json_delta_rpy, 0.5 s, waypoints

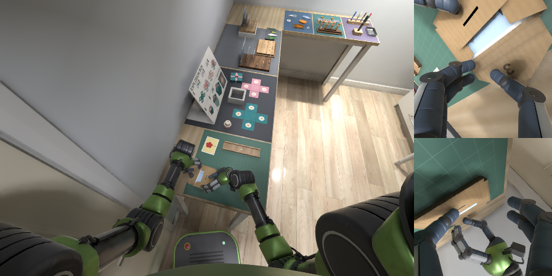R 403 -36 49, 3 76 -65, -77 43 47, 73, tips 0 -46 145, 12 44 147, -12 44 147. L 498 26 25, 15 -41 -90, -31 85 -43, 22, tips 0 20 145, 12 -20 147, -12 -20 147. Base. Camera 99 -7 956, 53 -4 -85, -8 -100 0

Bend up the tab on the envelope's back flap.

{"right": {"position": {"x": 0.5, "y": 2.2, "z": 0.2}, "rotation": {"roll": 0.8, "pitch": 1.1, "yaw": -0.3}, "grip": 0.61, "thumb": {"thumb_x": 0.0, "thumb_y": -3.9, "thumb_z": 0.3}, "index": {"index_x": 0.0, "index_y": 0.5, "index_z": 0.0}, "middle": {"middle_x": 0.0, "middle_y": 0.5, "middle_z": 0.0}}, "left": {"position": {"x": -0.3, "y": 0.0, "z": -4.1}, "rotation": {"roll": -0.2, "pitch": 0.1, "yaw": 0.0}, "grip": 0.22, "thumb": {"thumb_x": 0.0, "thumb_y": 5.7, "thumb_z": 2.4}, "index": {"index_x": 0.0, "index_y": 0.6, "index_z": 0.3}, "middle": {"middle_x": 0.0, "middle_y": 0.6, "middle_z": 0.3}}, "base": {"forward": 0.1, "left": 0.0, "turn_left": 0.0}}
